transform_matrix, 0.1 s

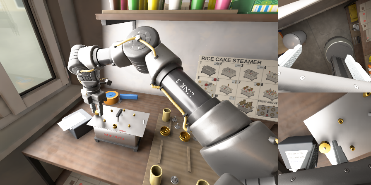R 642 -157 129, 0 0 -100, -91 -41 0, 38. L 361 396 281, 0 0 -100, 10 -99 0, 110. Base. Head -34 32. Camera 124 -50 541, 70 -48 -52, -56 -83 0
right matrix: 0.414 -0.910 0.004 0.642 -0.910 -0.414 0.002 -0.157 0.000 -0.005 -1.000 0.129; gripper: 0.038
left matrix: 0.995 0.105 -0.003 0.361 0.105 -0.995 0.000 0.396 -0.003 -0.001 -1.000 0.281; gripper: 0.110
base: 0.000 0.000 0.000
head: -0.600 0.553

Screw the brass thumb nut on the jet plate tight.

right matrix: 0.426 -0.905 0.000 0.643 -0.905 -0.426 0.006 -0.157 -0.005 -0.003 -1.000 0.129
left matrix: 0.995 0.105 -0.003 0.361 0.105 -0.995 0.000 0.395 -0.003 -0.001 -1.000 0.281
